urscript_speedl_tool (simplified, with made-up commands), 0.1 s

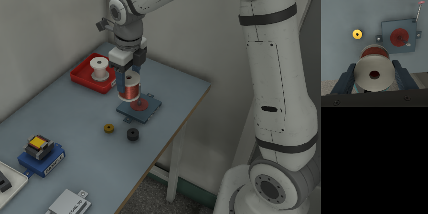R -54 640 754, 0 100 -1, 51 0 86, 61. Base. Camera 821, 4 70 72, 100 -5 0

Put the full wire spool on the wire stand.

speedl(in_tool([0.038, 0.204, 0.011, 0.00, 0.00, 0.00]), a=5)
rq_move(136)
set_base([0.000, 0.000, 0.00])
